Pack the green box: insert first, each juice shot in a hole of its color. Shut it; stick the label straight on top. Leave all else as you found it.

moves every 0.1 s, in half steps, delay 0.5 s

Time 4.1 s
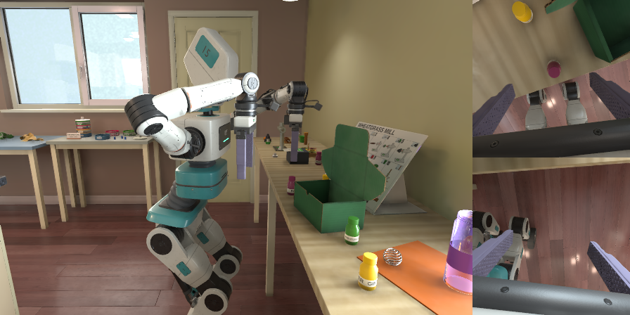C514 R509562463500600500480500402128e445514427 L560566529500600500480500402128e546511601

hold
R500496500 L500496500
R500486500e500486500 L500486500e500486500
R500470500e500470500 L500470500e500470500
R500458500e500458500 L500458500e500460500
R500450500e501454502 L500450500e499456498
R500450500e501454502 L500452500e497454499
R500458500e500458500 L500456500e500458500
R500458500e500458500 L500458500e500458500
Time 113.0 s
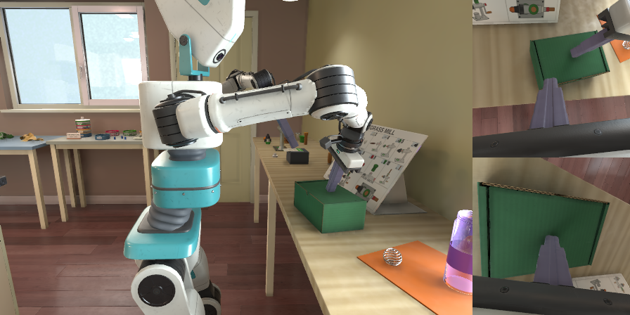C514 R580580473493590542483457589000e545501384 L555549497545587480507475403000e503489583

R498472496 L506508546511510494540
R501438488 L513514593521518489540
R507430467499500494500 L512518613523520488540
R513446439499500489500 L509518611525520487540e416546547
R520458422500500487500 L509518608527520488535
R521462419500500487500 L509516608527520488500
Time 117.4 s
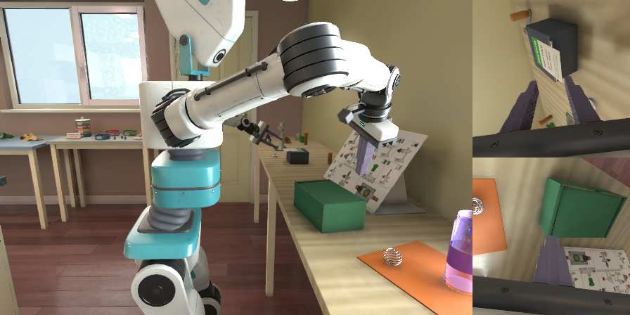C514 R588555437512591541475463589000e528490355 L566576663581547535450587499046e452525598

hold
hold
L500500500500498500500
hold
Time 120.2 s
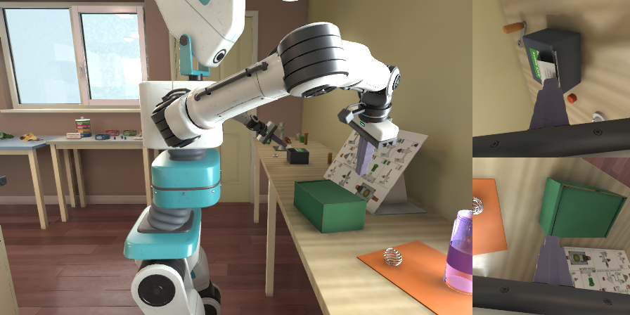C514 R588555437512591541475463589000e528490355 L576577663578557527441581500000e467516599

L495462435500498500500
L505488407500496500500
L508498396
L508500394500498500500
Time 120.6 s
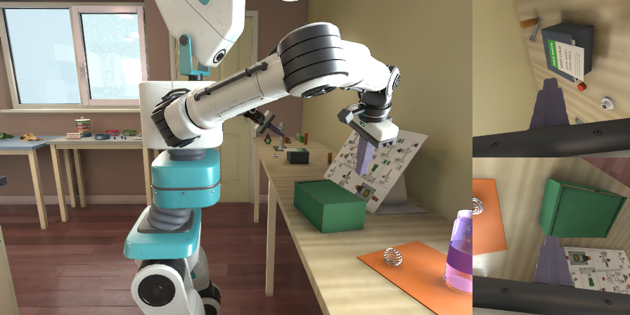C514 R588555437512591541475463589000e528490355 L572563663578556527442581499000e460518599

L508502392498498501500
L510502391498498501500e492506497
L509500393498498501500e502510499
L509500393500496500500
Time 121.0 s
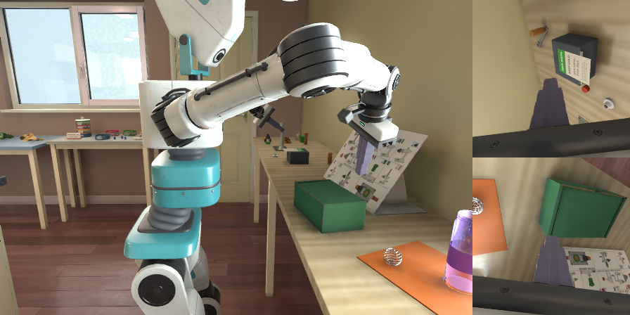C514 R588555437511591541475463589000e528490355 L570555647577557529441581499000e448521597

L509500393
L508502392498498501500
L509502393498498501500
L509502393499498503500
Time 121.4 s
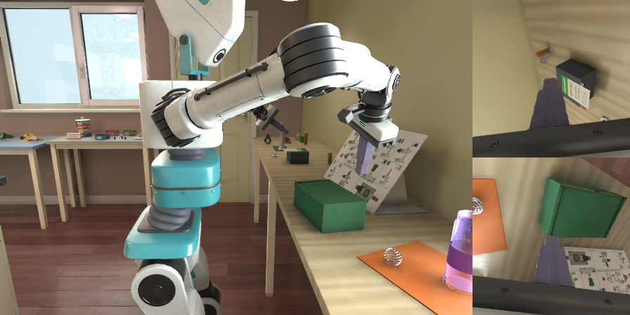C514 R588555437512591541475463589000e528490355 L571555626576557530441580498000e446522597

L508502394499496503500
L508500394
L508500394500498500500
L508500394500498500500
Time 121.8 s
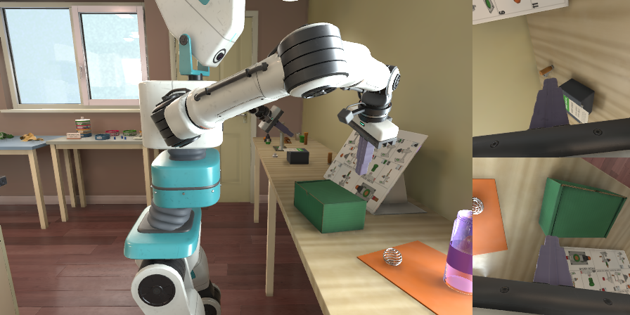C514 R588555437512591541475463589000e528490355 L573555600576557532441580496000e451520598

L507500393498496501500e611458482
L505500393
L503500394500498500500
L502502393500498500500
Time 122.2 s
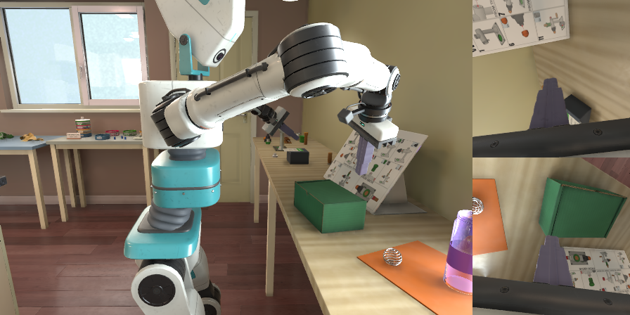C514 R588555437512591541475463589000e528490355 L575555580574558534440580495000e462516599

L500502394500496500500e623462428
L500500394e615466414
L498500393499498498500e604478406
L497502391499498498500e594486400
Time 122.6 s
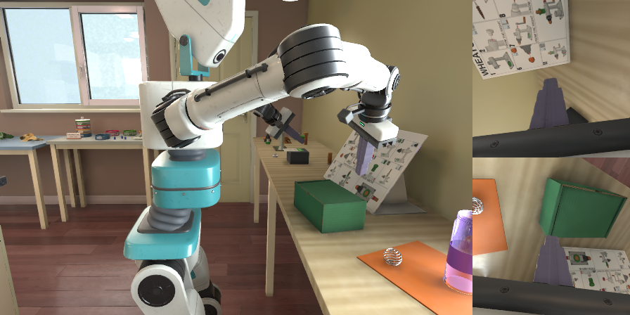C514 R588555437512591541475463589000e528490355 L576555554573558535440580493000e492506593

L497500391e580466386
L495498392500498500500e563444374
L493498393e544434364
L493500393499498498500e527436362
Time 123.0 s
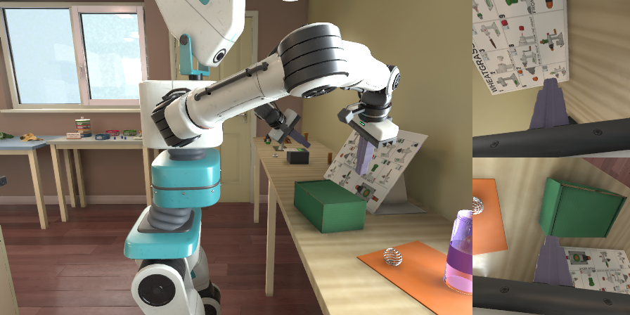C514 R588555437512591541475463589000e528490355 L576555531573557538441580492000e517500575

L493500393499498498500e510442361
L493502393499498498500e501458368
L493506393e492472373
L495506401498498501500e491492392
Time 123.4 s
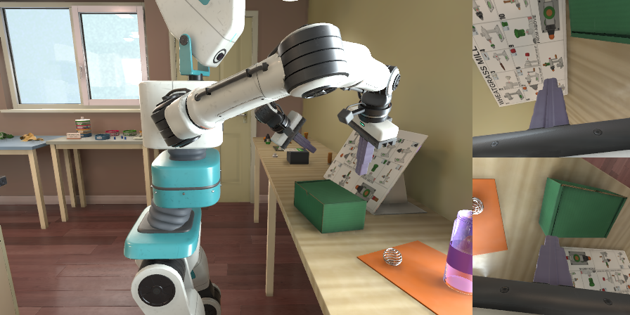C514 R588555437512591541475463589000e528490355 L575555507573556539442581491000e532490548

L497504438
L500502478
hold
L501500502
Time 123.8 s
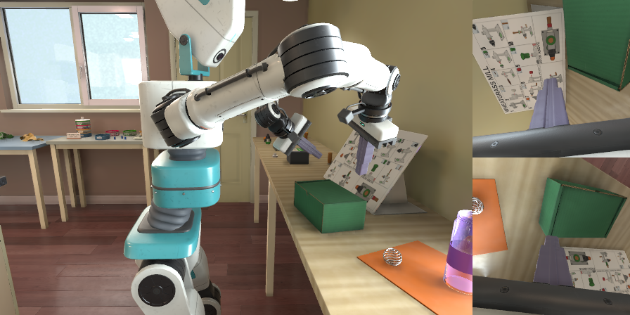C514 R588555437512591541475463589000e528490355 L573555484573555541444582489000e532480518

hold
hold
L503504548500502500540
L504510593501504502540
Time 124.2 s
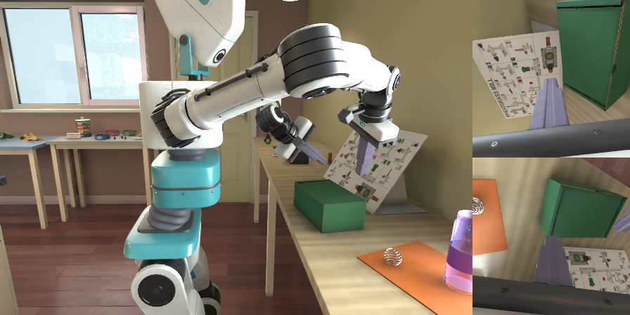C514 R588555437512591541475463589000e528490355 L573556473572556541444582488000e532481510

L505514613501504502540
L504514611501502502540e486486598
L505512608501502502540e479486597
L505510608501502502532e472492601
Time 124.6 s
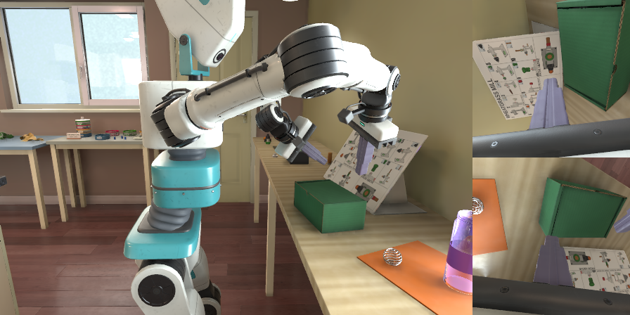C514 R588555437512591541475463589000e528490355 L573556474572556541443582489000e532480514

L506512610e466498602
L505512608499502503500e457516615
L502512607e449544635
L501512608501502502500e436570640
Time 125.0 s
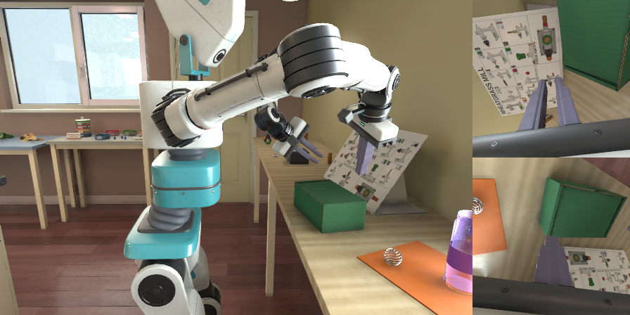C514 R588555437512591541475463589000e528490355 L574559498573556539442581491037e529478536

L500512611e416582637
L500512611500502500500e394586624
L497512610e378588607
L497510610500502500500e367588586
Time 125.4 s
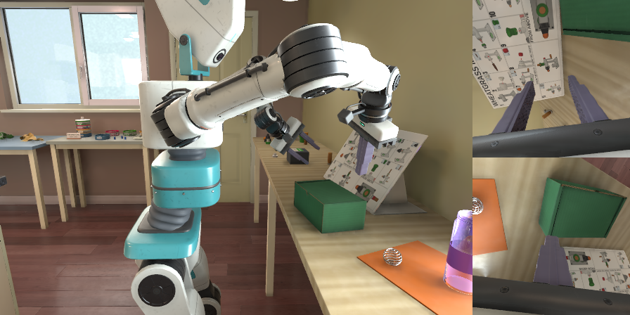C514 R588555437512590541475463589000e528490355 L575561521573558537441580491058e520482562

L495508611502502499500e365578562
L493510612502502499500e369568542
L491510611
L489508612500502500500
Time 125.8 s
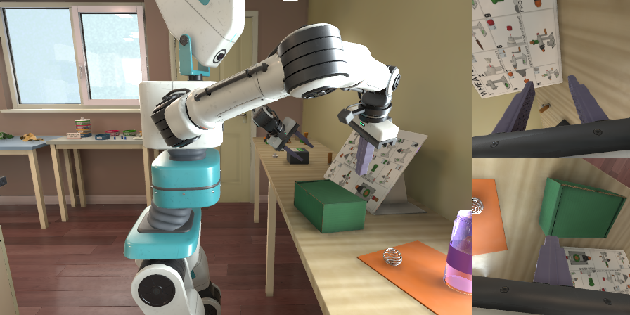C514 R588555437512590541475463589000e528490355 L575564545573558536440580493058e498500589

L490508609499504498500
L490510609501504497500
L489510608502504499500e431528489
L489510608500504500500
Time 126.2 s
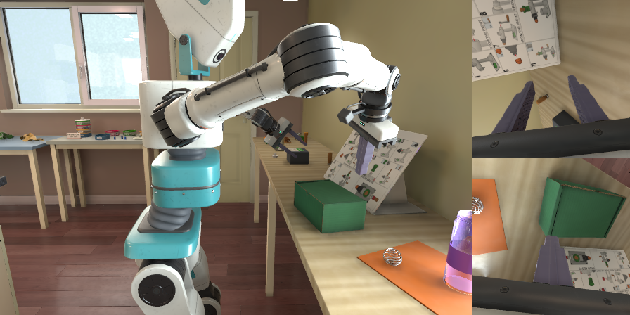C514 R588555437512590541475463589000e528490355 L574566569573558535440580494058e470515599

L489508608
L487510609500502500500
L488510606499504498500
L489510608e495500498
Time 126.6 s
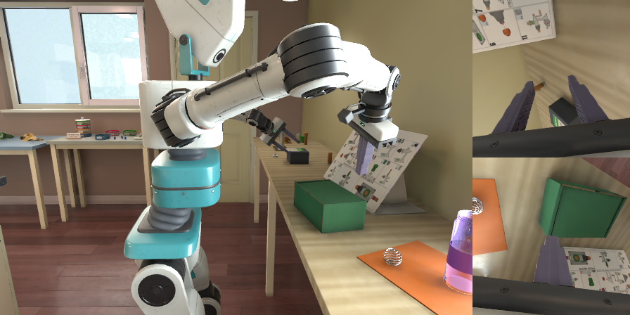C514 R588555437512590541475463589000e528490355 L572568593575558533440580496058e451521598

L489510608502502499500e503500501
L489510608502504499500e514492504
L489510608e524488508
L491510607500502500500e539496509
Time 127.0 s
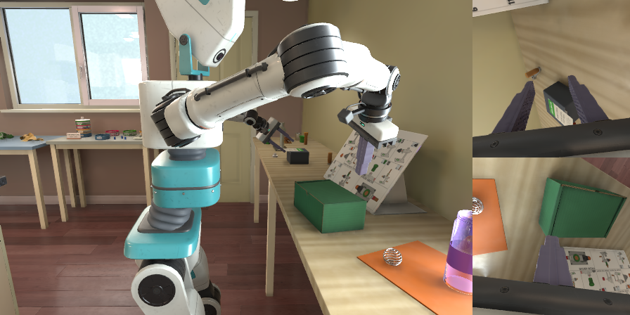C514 R588555437512591541475463589000e528490355 L570570614575558531440580496058e445522597

L490512600500504500500
L491510595
L493506567
L498500530502500499500
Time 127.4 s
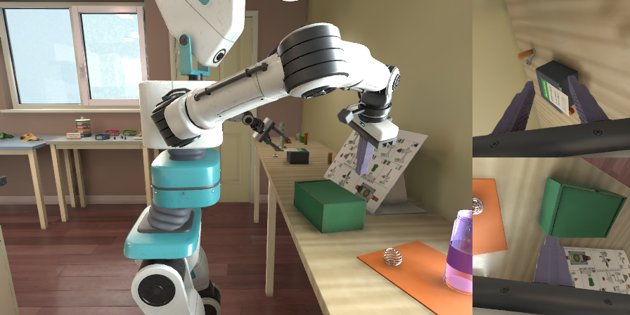C514 R588555437512591541475463589000e528490355 L567573640577557528441581498058e447520597

hold
hold
hold
hold
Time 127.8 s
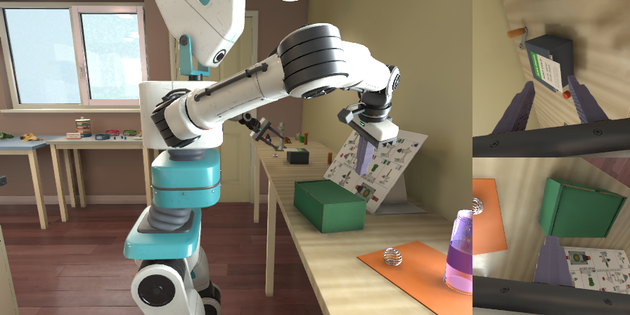C514 R588555437512591541475463589000e528490355 L566575659578557526441581499058e454520598

L511516499501500497500
L521530500500502496500
L524534503499502494500
L518520504502500495500
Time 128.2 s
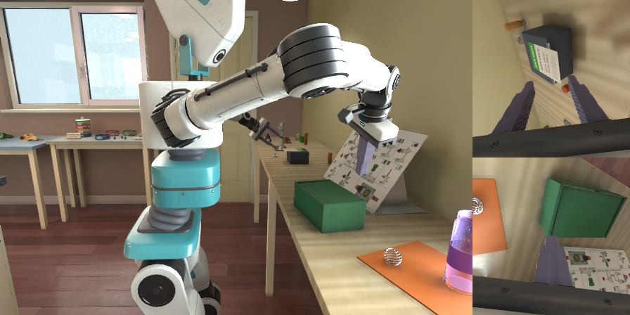C514 R588555437512591541475463589000e528490355 L565575663578557527441581499058e456520599

L512508505
L509506500
L511508499
L511506499e513502500
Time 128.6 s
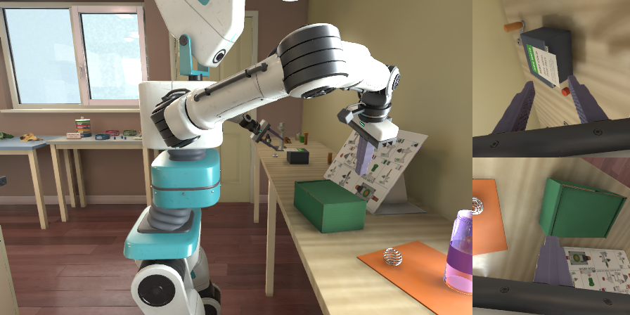C514 R588555437512591541475463589000e528490355 L568579663579555526443582500058e462518599

L512504501499500498500e512508501
L507508501e509512500
Re502500499 L512508501e506520499
L522502500e513522495
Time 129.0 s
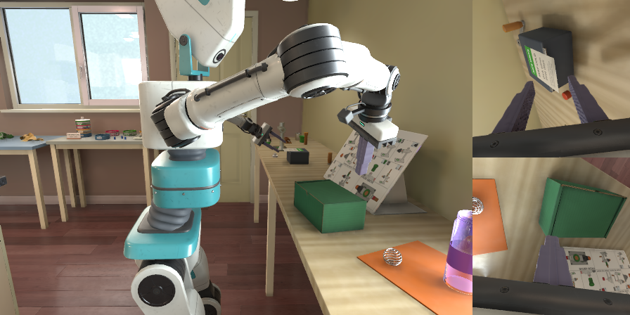C514 R588555437512591541475463589000e528490355 L571581664580553526445583500058e465518599

L525502500
L519502501499500498500
L507498501
hold
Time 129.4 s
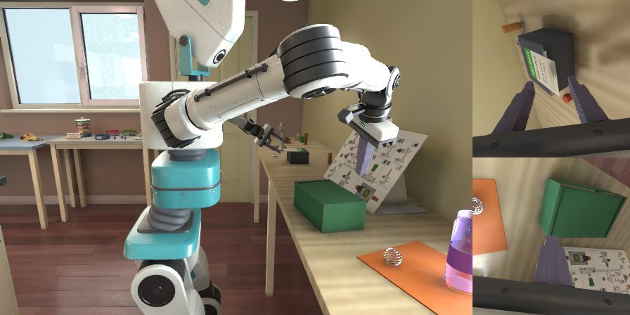C514 R588555437512591541475463589000e528491355 L573583664580553526445583500058e467520599

hold
hold
L500500500500500500460
L500500500500500500460
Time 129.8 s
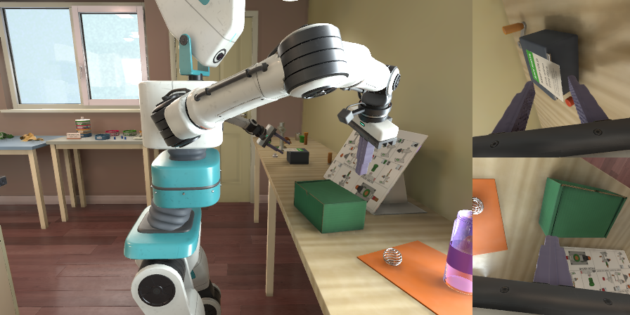C514 R588555437512591541475463589000e528490355 L577584664581553526445584500058e470523598

L500500500500500500460
hold
L500500500500500500460
L500500500500500500475
hold
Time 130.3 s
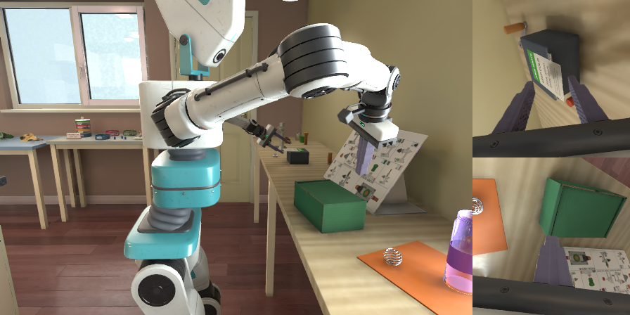C514 R588555437512591541475463589000e528490355 L577583664581553526446584500058e470523598

hold
hold
hold
L492484502
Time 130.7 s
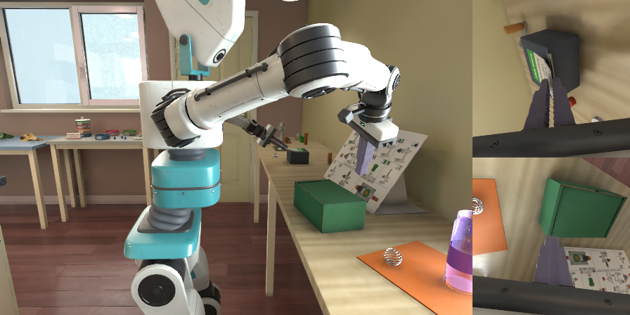C514 R588555437512591541475463589000e528490355 L577583663581553526446584500000e470523598

L488464502
L483444502
L483434498
L481426499
L478420498
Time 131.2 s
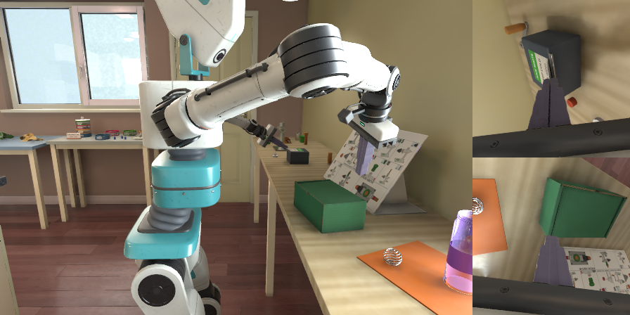C514 R588555437512591541475463589000e528490355 L577583663581552526446584500000e470522599

L479426486
L486438469500500500500
L497466438501498502500
L504490410
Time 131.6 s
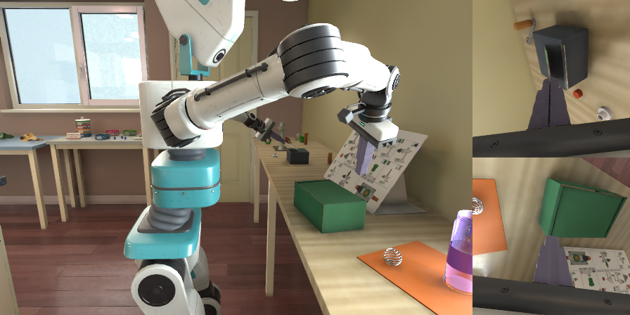C514 R588555437512591541475463589000e528490355 L574570664581553526445584500000e462516599

L508500396498498501500
L508500394498496501500
L508502392
L510502391498498501500
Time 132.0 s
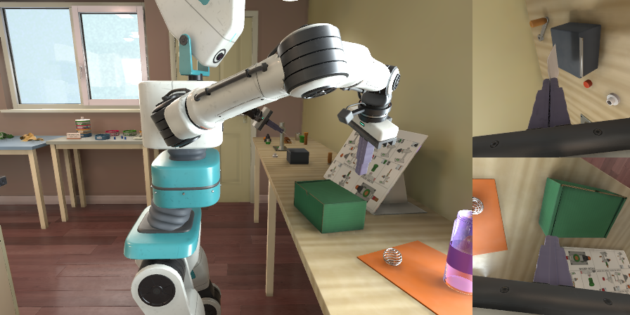C514 R588555437512591541475463589000e528490355 L570556659581553527445584500000e453510598

L511500392498498501500
L509498393498496501500
L509500393
L510500395500498500500
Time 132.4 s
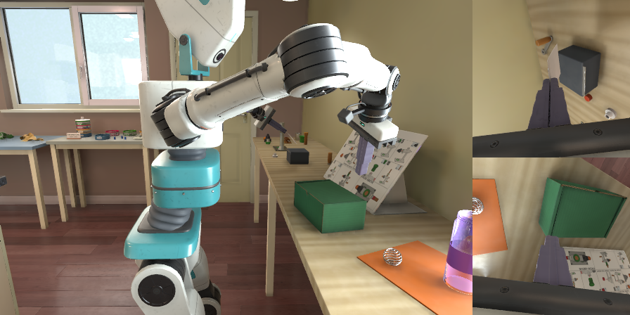C514 R588555437512591541475463589000e528490355 L571555640579554529444583499000e448503596

L510500395501496502500
L509500393499496503500
L509502393
L509502393498498501500
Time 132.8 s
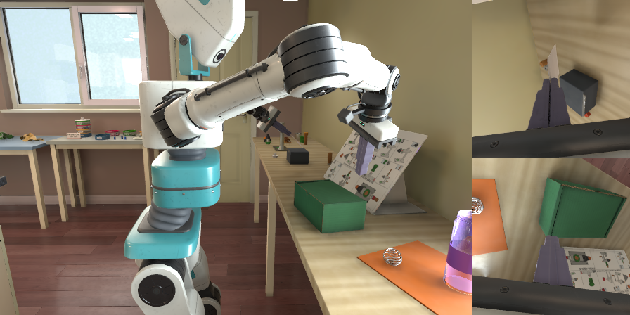C514 R588555437512591541475463589000e528490355 L573555613578555530443582497000e447503596

L509500393501496502500
L508500394501496502500
L505502393e607566480
L503502394500496500500e615562469
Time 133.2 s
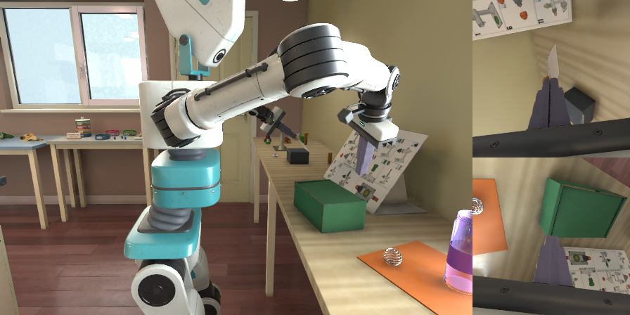C514 R588555437512591541475463589000e528490355 L575555593577555532443582496000e453508598

L503502394501496502500
L502502393
L500500394500496500500
L499500394e611532419
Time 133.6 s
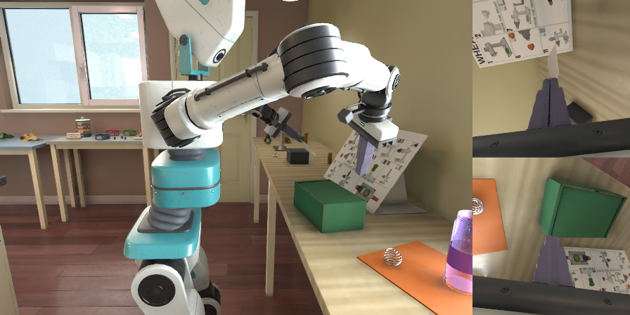C514 R588555437512591541475463589000e528490355 L576555566575556534442581494000e477525597

L499500403498498501500e598472433
L498500420e582410450
L498500431500498500500e571390454
L495502421e571390429
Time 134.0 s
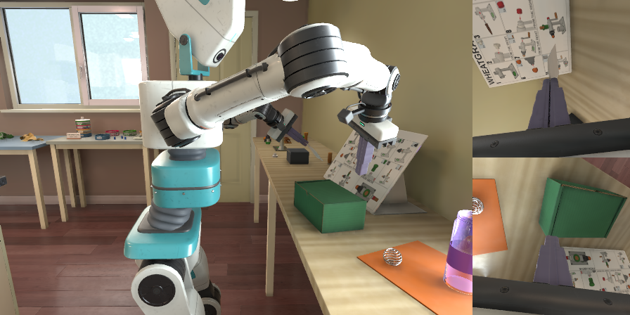C514 R588555437512591541475463589000e528490355 L577555543575556536442581493000e503537584

L494500404498498501500e570394397
L492498395498496501500e562410381
L491498394e547436376
L491500394500498500500e535454373
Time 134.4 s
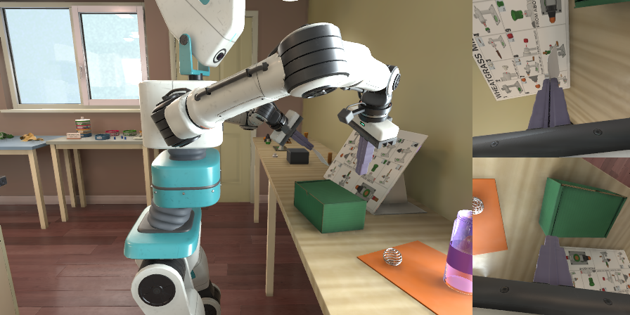C514 R588555437512591541475463589000e528490355 L577555523574556537443581492000e522523571

L491502392e521456373
L491504389498498501500e507450376
L493506393e493448379
L494506429e489466420
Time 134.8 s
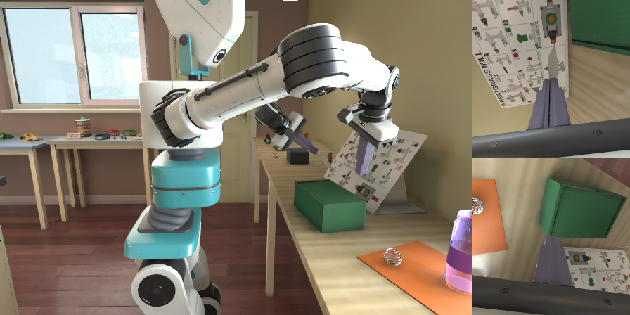C514 R588555437512591541475463589000e528490355 L575555503573555539443582491000e536504547

L497502472
hold
hold
L506520499500496500500e499500485
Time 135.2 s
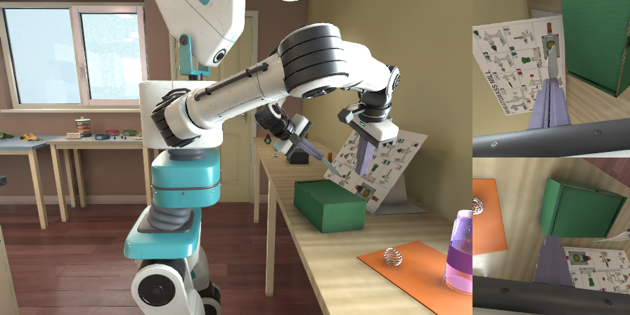C514 R588555437512591541475463589000e528490355 L574555482573555541444582490000e538497525

L511540499502490499500e498500470
L504538498e496500471
L492530497e496498480
L485524497e495494482
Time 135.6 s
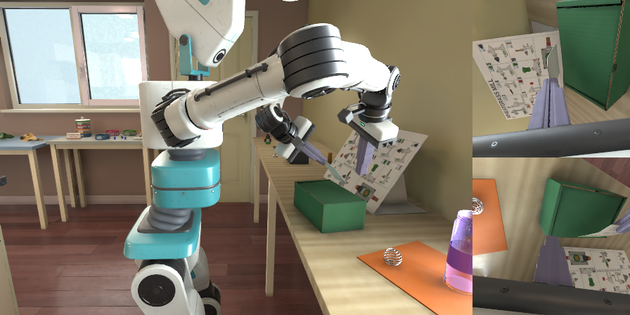C514 R588555437512591541475463589000e528490355 L573556473573556541443582489000e537492515

R501502506498500501500 L480526497e497500481
R505514536496498509500 L482528496e501510484
R511528569492496520500 L484530495
R513536584492496523500 L487532498
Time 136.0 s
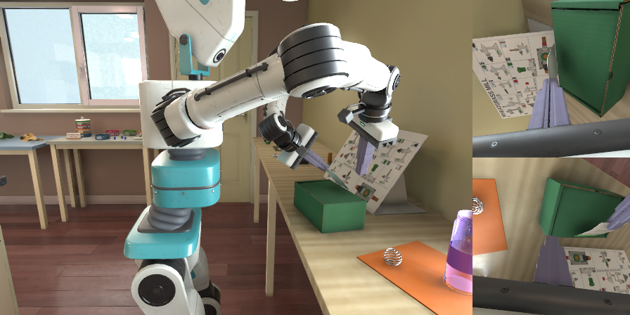C514 R588555437512591541475463589000e528490355 L574563473571555544444582487000e536492509

R511536585492498520500 L490534498
R504540580494498514500 L492534497
R495546577496498509500 L495532498
R488550576 L497520499
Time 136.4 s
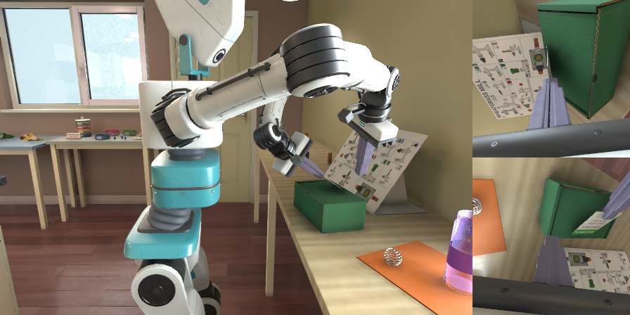C514 R588557442507592539476464590000e534490365 L570568472571555544444582488000e536494505

R485552571
R488548549
R493540529
R499534512
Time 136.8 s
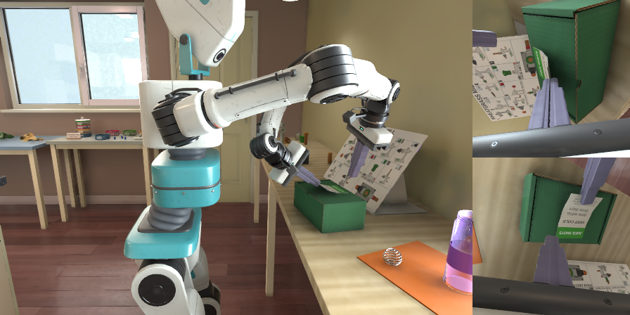C514 R590566460492594534479465591000e544496385 L568576471571555544444582487000e537499502

R500530504
R500516500
R497504499
R489494497
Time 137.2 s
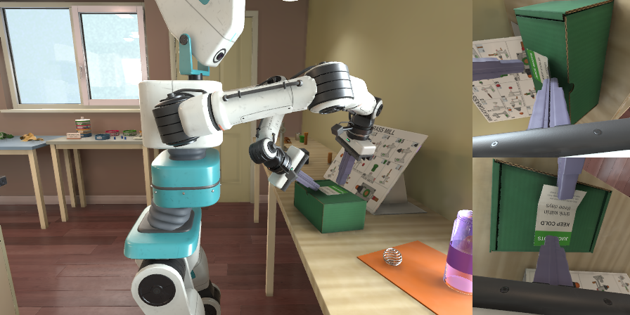C514 R587576473492594533479466592000e546500394 L568578471571555544444582487000e537500502

R477484494e493474488
R459486490e490472473
R451496488e491482466
R466512491e495494478
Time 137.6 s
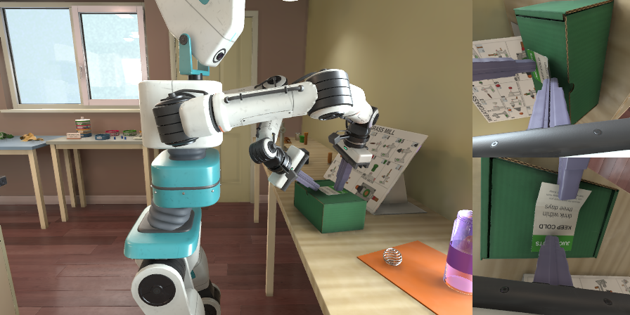C514 R587580474492594534479466591000e547502394 L568578471571555544444582487000e537500502

R486520496
R497516499
R500508500
hold
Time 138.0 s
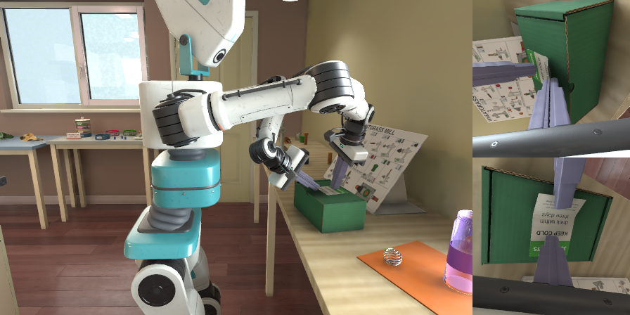C514 R581578473492594533479466592000e545497388 L568577471571555544444582487000e537500503

hold
L500498500500500500511
hold
hold
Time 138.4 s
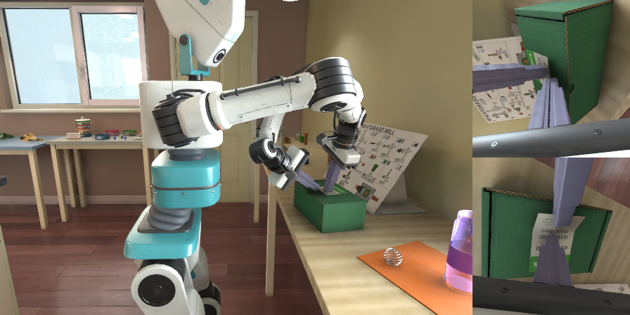C514 R578580472493594534479465591000e545497388 L567578471571555544444582487000e537500503

hold
hold
hold
L487498498
L471496493
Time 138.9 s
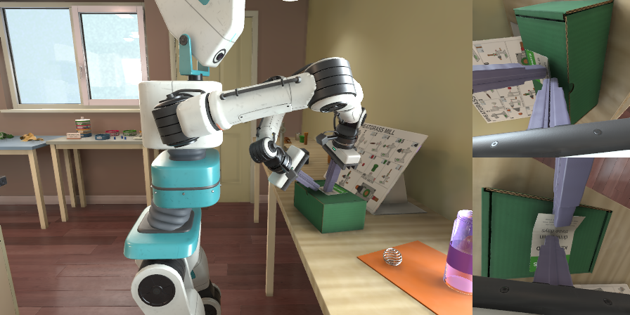C514 R578580472492594534479465591000e545498388 L568578471571556544444582487000e537500503

L465484503500500500539
L471466527e495466516
R497498499 L476454549e486428530
R495484498 L483440559e474404532
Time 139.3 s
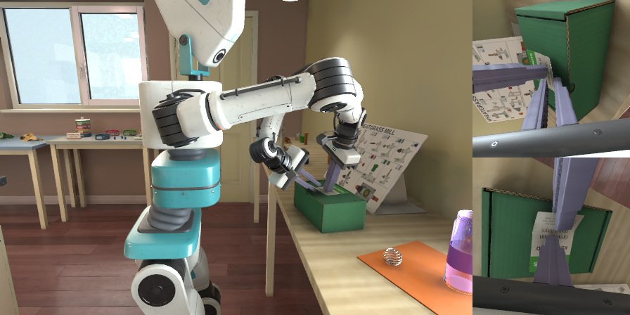C514 R578581472492594534479466591000e545498388 L567577471571555544444582487011e537500503

R479478495 L488450547e476424531
R461484491 L494476523
R458500488
R469508492
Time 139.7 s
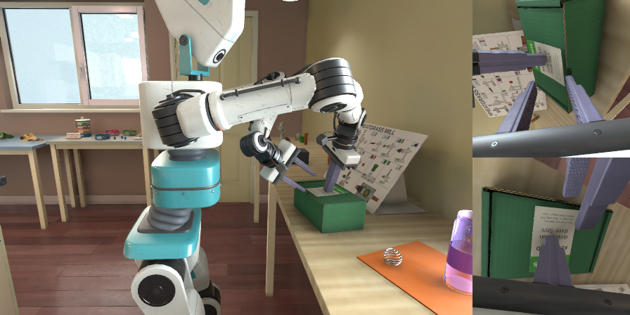C514 R577580472492594534479466591000e545498387 L560570476571555543444582487050e535492505

R482516496 L500500500
R493522499
R497522499
hold
